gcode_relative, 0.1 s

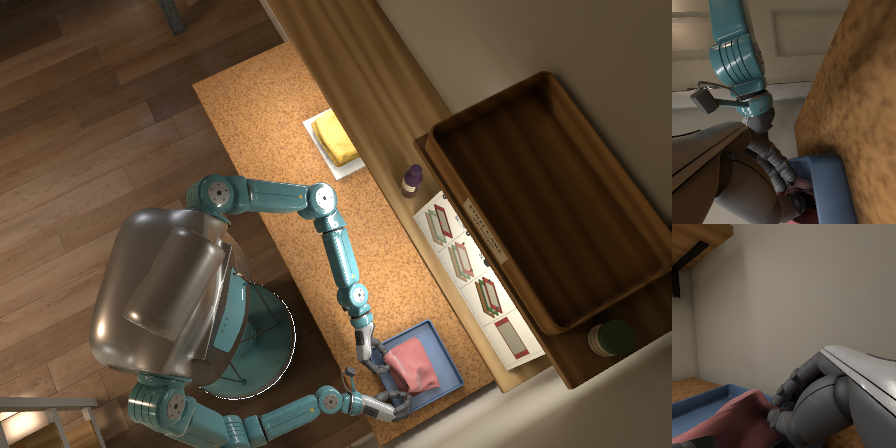R 627 -124 42, 67 48 -56, 73 -57 38, 0, tips 16 42 122, 20 56 125, 4 57 124. L 556 -38 46, 76 -25 -60, 16 97 -20, 16, tips 15 -31 124, 21 -62 125, 4 -62 125. Base. Camera 449 -173 1698, -6 30 -95, 98 18 -1

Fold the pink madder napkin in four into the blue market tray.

T2 G91 G1 X-2.5 Y4.5 Z1.7 A0.0 B0.0 C0.0 S19.1
